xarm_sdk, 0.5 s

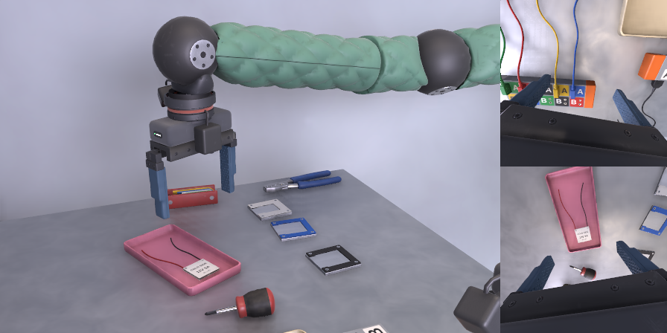R 1081 -64 1029, 0 -1 -100, -83 -56 1, 110. L 843 368 993, 0 0 -100, 0 -100 0, 110. Camera 1118 649 1341, -15 -92 -35, -99 17 -2
right.set_servo_cartesian([1081.0, -63.6, 1029.0, 179.6, -0.2, -56.0])
right.set_gripper_position(848)
left.set_servo_cartesian([843.1, 367.9, 992.8, -180.0, 0.1, 0.0])
left.set_gripper_position(850)

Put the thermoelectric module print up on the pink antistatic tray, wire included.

finish()
